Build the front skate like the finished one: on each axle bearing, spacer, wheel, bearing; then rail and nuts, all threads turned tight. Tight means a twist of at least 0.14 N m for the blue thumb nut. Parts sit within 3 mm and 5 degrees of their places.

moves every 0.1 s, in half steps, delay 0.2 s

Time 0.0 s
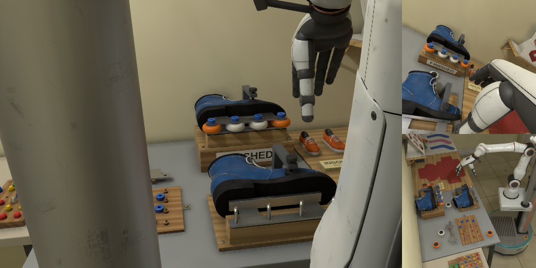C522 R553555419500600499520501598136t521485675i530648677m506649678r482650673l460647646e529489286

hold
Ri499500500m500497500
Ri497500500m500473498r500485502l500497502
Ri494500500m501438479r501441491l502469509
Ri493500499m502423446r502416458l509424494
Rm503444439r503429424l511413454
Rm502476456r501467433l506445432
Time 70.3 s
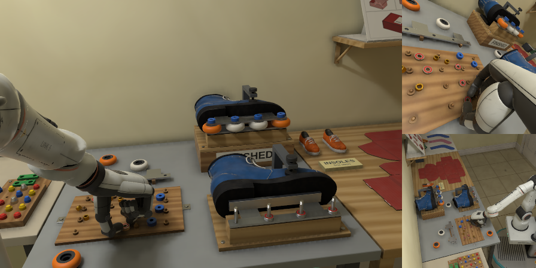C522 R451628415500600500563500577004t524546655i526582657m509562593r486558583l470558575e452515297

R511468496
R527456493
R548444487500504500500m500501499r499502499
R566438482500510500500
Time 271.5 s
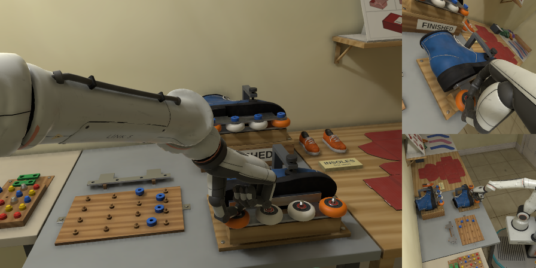C522 R515611398500600500581500559000t523554651i527579653m509561594r486558585l470557576e442517288

Rt500496500i500503500
hold
Ri499503501
hold
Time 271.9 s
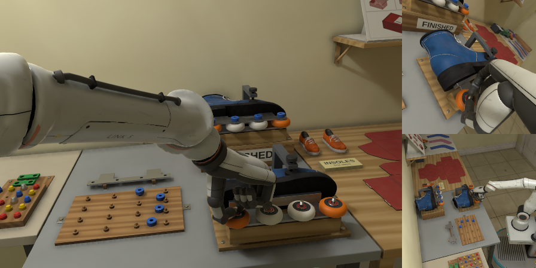C522 R515611397500600500581500559000t523550650i527581652m509561596r486558586l470557577e442517288

R500500500t500499500
R500490500i499502502
R502478500
R502466500t501500501i500501501m500500503r500500502l501500502
R498458500t501498503i500502502m500500506r500500503l500500502
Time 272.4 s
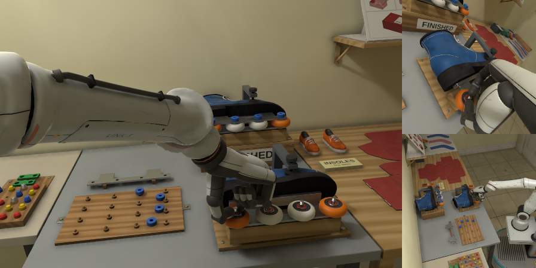C522 R515610397500600500581500559003t523549650i526584653m509561596r486558586l470557577e442517288

R490448510500496500500t501497503i499503502m499500507r499500506l500500504
R476442525502488500500i499503502m499501505
R453454545502480500500t500498501m500500503
R434472563504472499500t500499501i500501501m500501503r500500502l500500502
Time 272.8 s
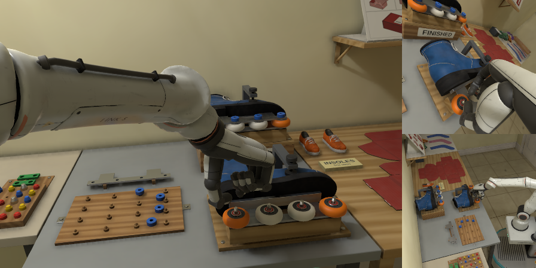C522 R513600399501600500580499561006t524546653i525587655m509561602r486557590l469557581e441517286

R428488574504468497500r500500502
R426494574506468499500
R433494565506472501500l501499501
R443492555506478501500l501499501
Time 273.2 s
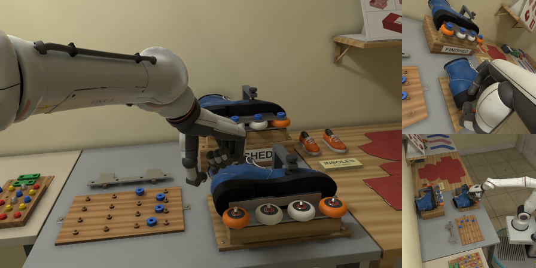C522 R500594413503600502565497576009t524545654i525588656m509562605r486557593l469557583e444517286

R467494532504488501500l501499501
hold
R500500500
hold
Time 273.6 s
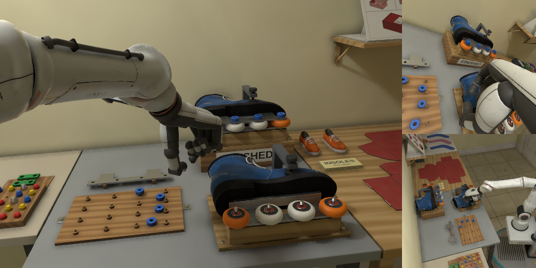C522 R490593422503600505555495583009t524545654i525588657m509562605r486557594l470556584e447516290

hold
Rt500496506i499506507m500500506
Rt500480518i499524519m498507532
Rt500459522i502544521m497539561
Rt501452515i505549512m499572562
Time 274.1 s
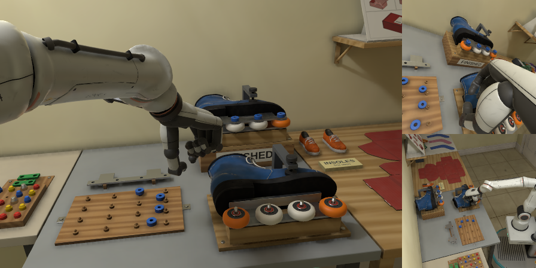C522 R490593422502600505555495583010t524544656i525590658m509562607r486557594l470556584e447516290

Rt499461503i506529502m502572538
Rt497480498i507514498m502550511
Rt497490498i505504499m502523501
Rt498496499
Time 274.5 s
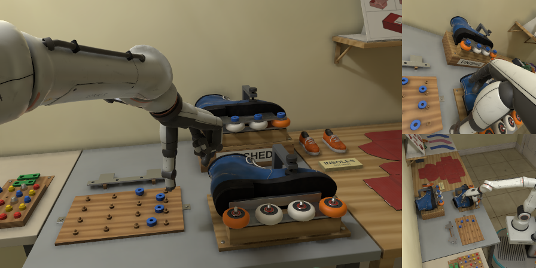C522 R490593422502600505555495583120t524494677i529644678m507626677r486557594l470556584e447516290

Ri501503499
hold
R496500503500498500500t500508502i500497501m500498500
R478508522502492500500t500513502i500492501m500492500
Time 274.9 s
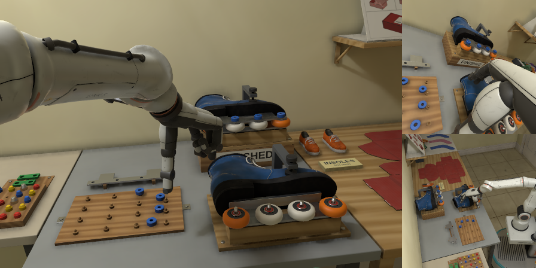C522 R490593422502600505555495583136t521484675i534648677m509649678r486557594l470556584e447516290

R457518544502484500500t500516501i500488500m500489499
R438524560504476497500t500511500i500490500m500489500
R429526570506470497500t500509500i500490500m500489500
R426528572506468499500t500511500i500488500m500488500
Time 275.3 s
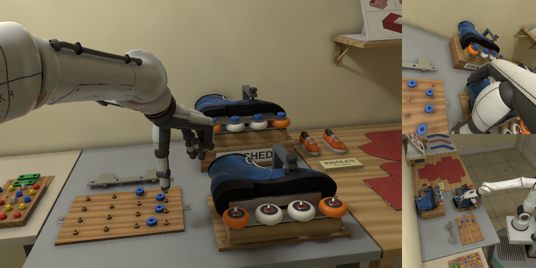C522 R484596429502600506548494588118t522499677i533637678m509639678r486557594l470556584e448516293

R426528572506468501500t500512500i500489500m500488500
R426528572506468501500t500510500i500490500m500488500
R426528572508468499500t500509500i500489500m500488500
R426530574508466499500t500509500i500489500m500488500
